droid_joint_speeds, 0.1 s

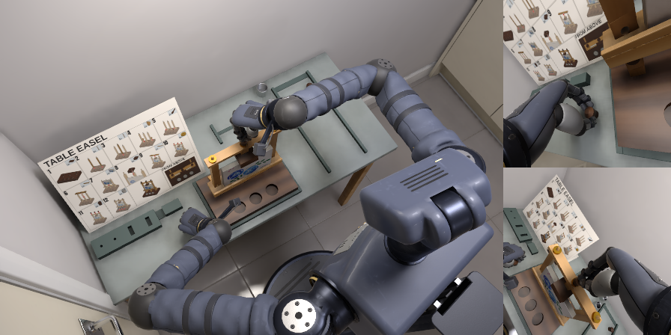R joints 73 25 -66 116 48 -94 61, 500 -13 356, 1 0 -100, 95 31 1, 0, tips 16 43 124, 24 50 126, 6 48 124, -10 41 61, -22 40 56. L joints 67 40 -119 102 15 -62 113, 489 195 28, 0 0 -100, -98 -21 0, 17, tips 16 -31 124, 24 -63 125, 7 -63 125, -10 -43 56, -22 -42 51. Torso joints 764. Base. Camera 105 339 1405, 28 -27 -92, -67 -74 1

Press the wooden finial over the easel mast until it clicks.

[0.00, 0.00, 0.00, -0.01, 0.00, 0.01, -0.01, 0.94, 0.000, -0.091, 0.010, 0.012, 0.082, 0.008, 0.005, 0.082, 0.011, 0.000, -0.001, 0.017, -0.002, 0.000, 0.010, 0.00, -0.01, 0.00, -0.02, 0.00, 0.01, 0.00, 0.98, 0.000, 0.000, 0.000, 0.000, 0.000, 0.000, 0.000, 0.000, 0.000, 0.000, 0.000, 0.000, 0.000, 0.000, 0.000, 0.001, 0.000, 0.000, 0.00]
